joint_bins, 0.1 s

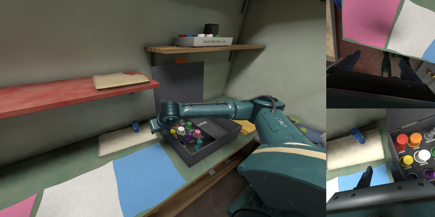R joints 82 64 -88 122 52 -74 -110, 496 -275 113, 56 -8 -82, -14 -99 0, 48. L joints 110 70 -91 129 -73 100 -120, 330 269 210, 0 0 -100, 0 -100 0, 110. Torso joints 366. Base. Head -33 30. Camera 105 -49 497, 73 -47 -50, -55 -84 0

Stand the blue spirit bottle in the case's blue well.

127 114 127 116 125 127 130 111 128 128 128 128 128 128 128 255 128 128 128 128 128 128
